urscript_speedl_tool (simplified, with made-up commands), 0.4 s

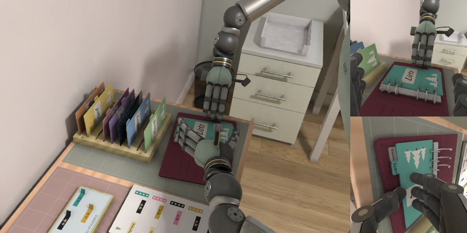R 157 714 889, -14 71 -69, -14 -70 -70, 6, tips 0 -12 145, 23 11 147, 0 11 146, -23 11 147. L 121 637 722, -5 15 99, 100 8 4, 126, tips 0 76 145, 23 -74 147, 0 -74 147, -23 -74 147. Base. Camera 747, 4 63 77, 100 -6 0

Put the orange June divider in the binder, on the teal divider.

right: speedl(in_tool([-0.072, 0.055, -0.073, 0.24, -0.27, 0.47]), a=5)
right: rq_move(240)
right: set_thumb([0.000, -0.003, 0.000])
right: set_index([0.000, 0.000, 0.000])
right: set_middle([0.000, 0.000, 0.000])
right: set_ring([0.000, 0.000, 0.000])
left: speedl(in_tool([0.000, 0.000, 0.000, 0.00, 0.00, 0.00]), a=5)
left: rq_move(0)
left: set_thumb([0.000, 0.000, 0.000])
left: set_index([0.000, 0.000, 0.000])
left: set_middle([0.000, 0.000, 0.000])
left: set_ring([0.000, 0.000, 0.000])
set_base([0.000, 0.000, 0.000])
